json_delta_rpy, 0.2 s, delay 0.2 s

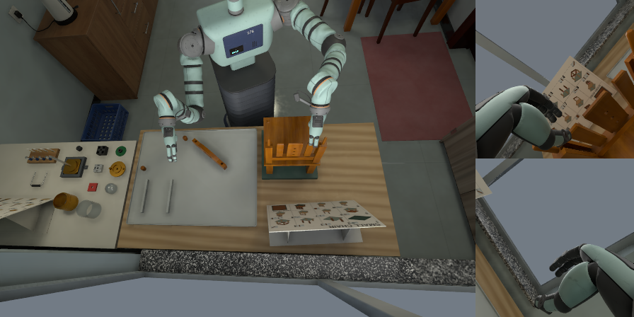R 518 -439 1165, 38 -24 -89, 89 -16 42, 42, tips 12 12 105, 18 66 105, 3 67 105. L 654 70 1175, 3 3 -100, -91 41 -2, 23, tips 13 -22 105, 17 -57 105, 4 -57 105. Base. Camera 979 -224 2007, -39 1 -92, 32 94 -12

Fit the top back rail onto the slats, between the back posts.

{"right": {"position": {"x": -5.6, "y": 3.6, "z": -10.8}, "rotation": {"roll": 2.3, "pitch": -0.3, "yaw": -1.5}, "grip": 0.50, "thumb": {"thumb_x": 0.0, "thumb_y": 1.3, "thumb_z": 0.0}}, "left": {"position": {"x": -12.1, "y": 5.7, "z": 1.5}, "rotation": {"roll": -0.4, "pitch": 0.2, "yaw": 0.2}}}
